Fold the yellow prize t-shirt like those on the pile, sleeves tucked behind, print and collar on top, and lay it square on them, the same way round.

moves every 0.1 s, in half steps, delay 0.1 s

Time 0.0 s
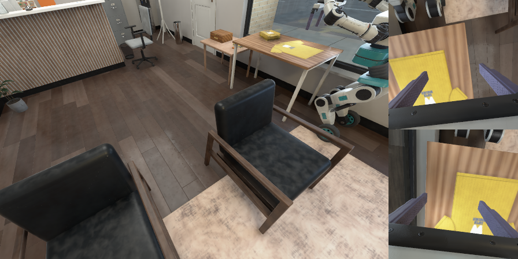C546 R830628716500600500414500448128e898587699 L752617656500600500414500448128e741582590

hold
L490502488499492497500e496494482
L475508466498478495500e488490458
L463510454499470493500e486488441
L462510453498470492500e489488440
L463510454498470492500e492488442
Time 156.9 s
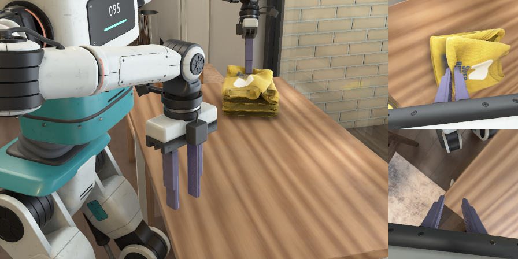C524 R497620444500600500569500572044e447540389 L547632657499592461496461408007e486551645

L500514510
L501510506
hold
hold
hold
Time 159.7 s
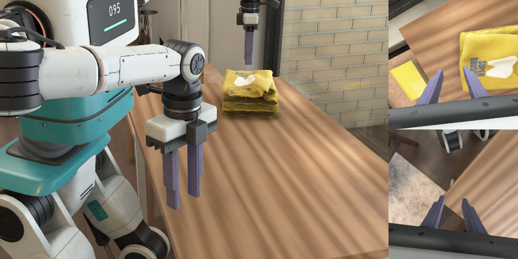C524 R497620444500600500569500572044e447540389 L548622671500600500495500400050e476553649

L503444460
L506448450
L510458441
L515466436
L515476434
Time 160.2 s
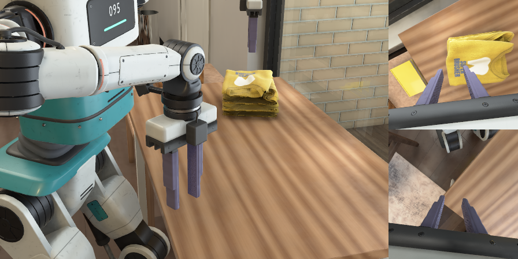C524 R497620444500600500569500572044e447540389 L550609657500600500495500400050e476552649

L515484436
L511492447
L507496459
L504498476
L501498492500500500500
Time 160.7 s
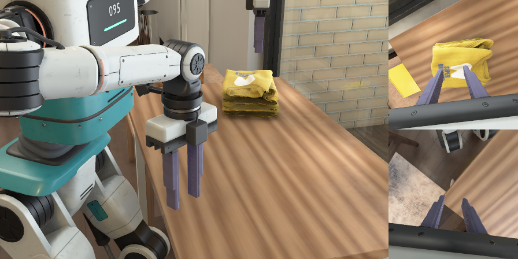C524 R497620444500600500569500572044e447540389 L553606645500600500496500400050e478551648

L500500500
hold
hold
hold
L500504490
L499510480
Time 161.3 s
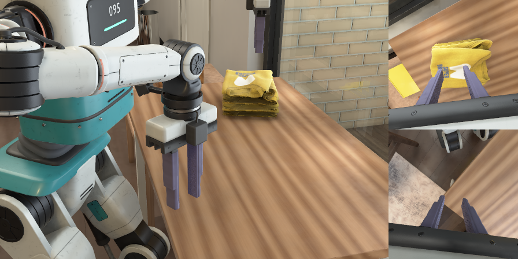C524 R497620444500600500569500572044e447540389 L553607644500600500495500400050e478551648

L500514476
L498516473
L499518471
L499522471
L501524472
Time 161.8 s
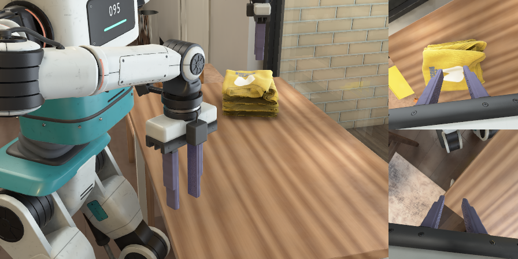C524 R497620444500600500569500572044e447540389 L552612636500600500495500400050e478551648

L500526474
L500528474
L500530476
L500534478
L501536482
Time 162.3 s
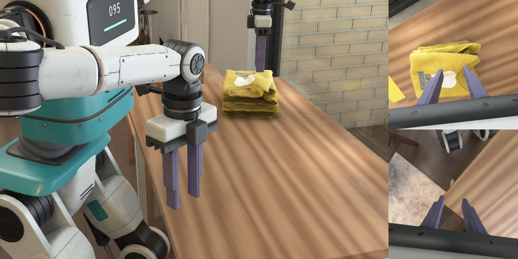C524 R497620444500600500569500572044e447540389 L552619630500600500496500400050e479551648

L502534486
L502532488
L503532492
L507532497
L510526500
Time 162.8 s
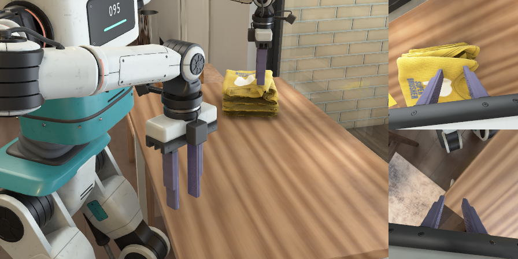C524 R497620444500600500569500572044e447540389 L553628627500600500495500400050e481551647

L508522499
L504512501
L502504500
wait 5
L502502500
L506502499
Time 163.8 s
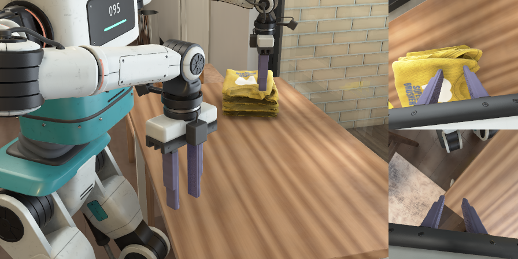C524 R497620444500600500569500572044e447540389 L555632627500600500496500400050e484550647

L508504499
L508504499
L508502499
L510502500
L510502500
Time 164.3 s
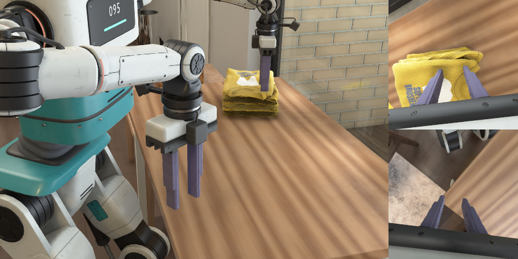C524 R497620444500600500569500572044e447540389 L557633627500600500495500400050e486550646

L510502500
L510500500
L508500499
hold
hold
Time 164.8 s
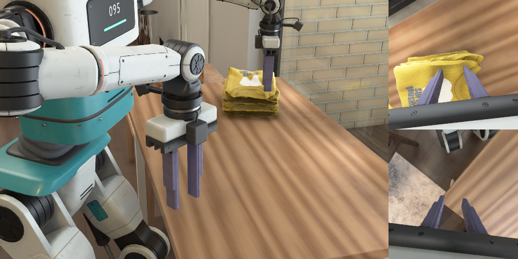C524 R497620444500600500569500572044e447540389 L559633627500600500495500400050e488550645

hold
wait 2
L502490500
L502480500
L502472500
L500468502
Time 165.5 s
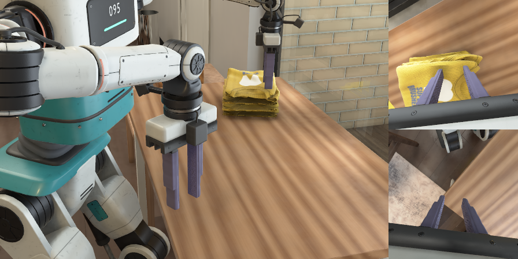C524 R497620444500600500569500572044e447540389 L559630627500600500496500400050e487550645

L497466504
L493464505
L490464509
L488464512
L485466514
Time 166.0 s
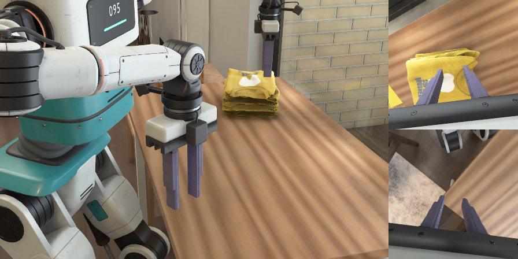C524 R497620444500600500569500572044e447540389 L558620628500600500496500400050e485550646

L483468515
L481470519
L480472521
L478478523
Re502500500 L478484525e479512506
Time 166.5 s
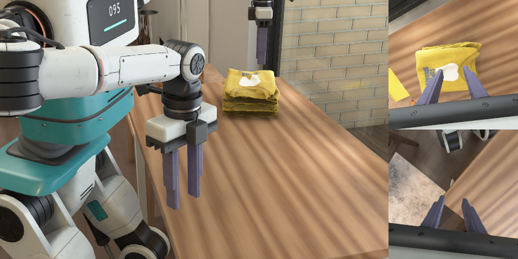C524 R497620444500600500569500572044e447540389 L553612633500600500495500400050e480550648

L478488525
L480490521
L480494521
L483496517
L490498510
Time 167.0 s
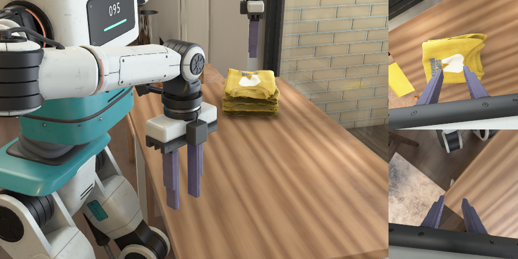C524 R497620444500600500569500572044e447540389 L547609639500600500496500400050e474553650

hold
hold
L500500500
L498500502500500500497
L492504509
L485508516
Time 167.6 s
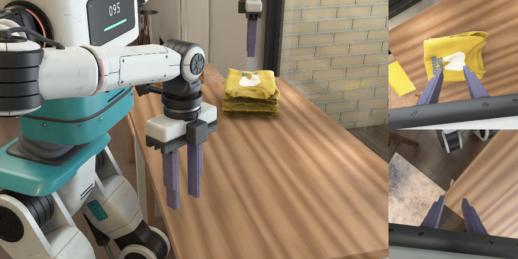C524 R497620444500600500569500572044e447540389 L545609641500600500495500400047e472553650

L481510519500500500497
L478512521500500500494
L478516521
L478520521
L478522523e473516502
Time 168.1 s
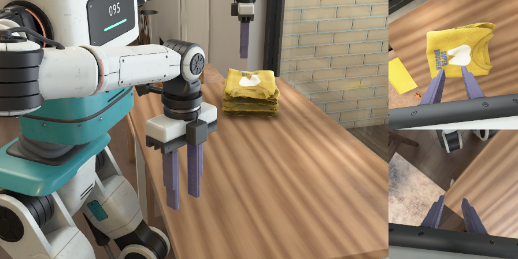C524 R497620444500600500569500572044e447540389 L540613647500600500495500400041e465555651

L478524523
L481526519
L481530519
L483534517
L485536516
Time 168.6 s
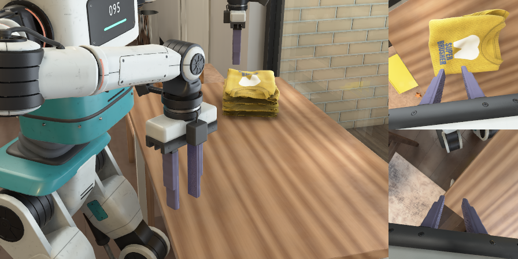C524 R497620444500600500569500572044e447540389 L534621652500600500495500400041e459558651

L490536512
L494534509
L495534507e494508499
L495532507
L497528506
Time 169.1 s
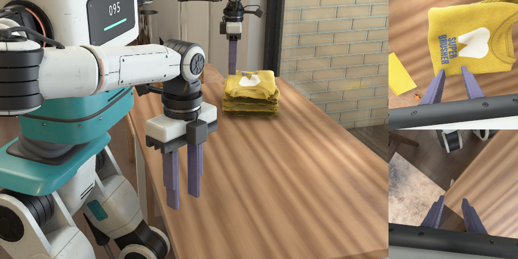C524 R497620444500600500569500572044e447540389 L532630655500600500495500400041e457559651

L497522506
L499514504500500500497
L500504502500500500509
hold
hold
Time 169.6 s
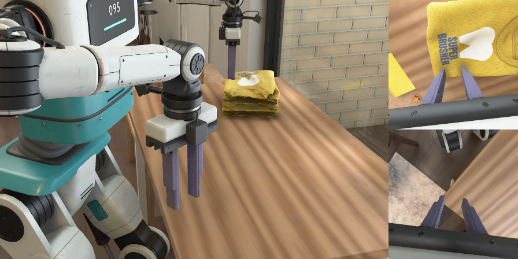C524 R497620444500600500569500572044e447540389 L532633656500600500495500400038e457559651

hold
hold
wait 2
R500500500500500500509 L500486500
R500500500500500500517 L500470500
L500462500
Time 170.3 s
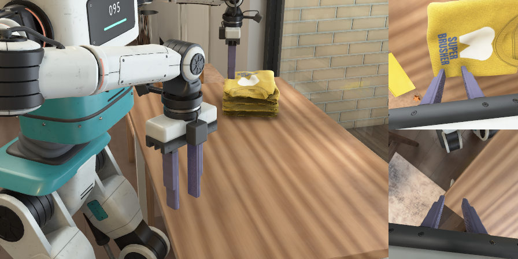C524 R497620444500600500569500572044e447540389 L532632656500600500495500400040e457559651

R500500500500500500526 L500458498500500500511
L499454494e500504500
R500500500500500500509 L500450490500500500526e500504500
L500448486e502498500
R500500500500500500509 L499448482500500502540e508500499
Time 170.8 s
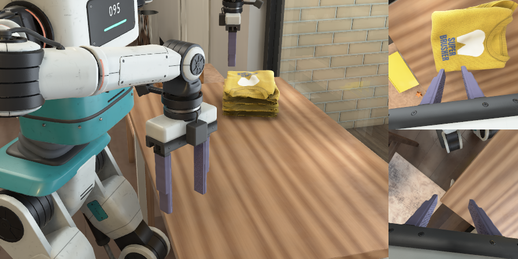C524 R497620444500600500569500572078e447540389 L532620654501600500495500400040e457559651

L500448478500500502521e510498500
R500500500500500500508 L500448478500500500519e508488501
L498448475e506474503
R500500500500500500508 L499448471500500502511e510474502
L499452469e510476502
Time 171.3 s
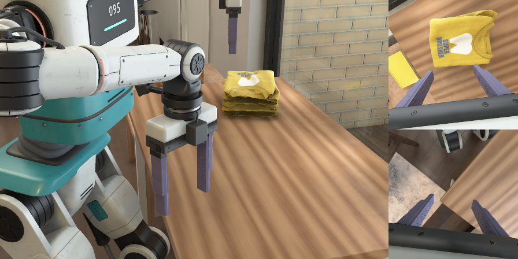C524 R497620444500600500569500572095e447540389 L532605649501600500496500400100e458556651

R500500500500500500509 L499456467500500500508e508476501
R500500500 L498460467e508482501
R500498500500500500508 L499460467500500500506e514484500
R500500500 L498466467e512484500
R500500500500500500509e500498500 L498470465498500500503e510484500
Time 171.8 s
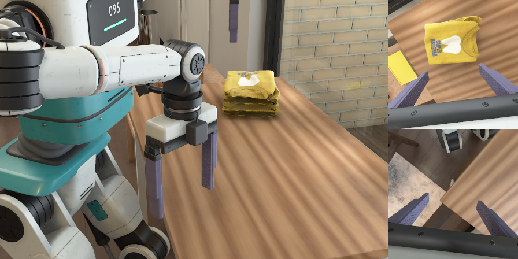C524 R497620444500600500569500572119e448540389 L531592639500600501496501400125e462550652

Re498502500 L499474469e512484502
L498478473e511486498
L499486484
hold
hold
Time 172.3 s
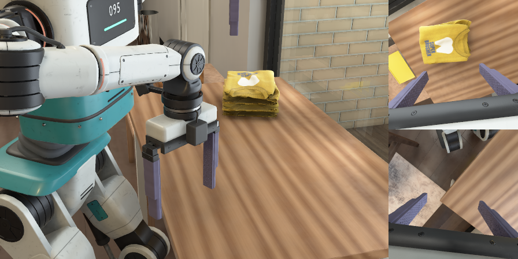C524 R497620444500600500569500572128e448540389 L531586632501600500496500400128e463547651

hold
hold
hold
hold
hold
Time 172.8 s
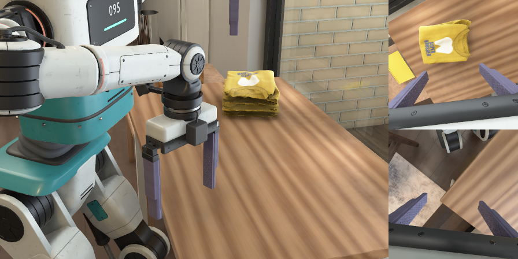C524 R497620444500600500569500572128e448540389 L531586632501600500496500400128e463547651

hold
hold
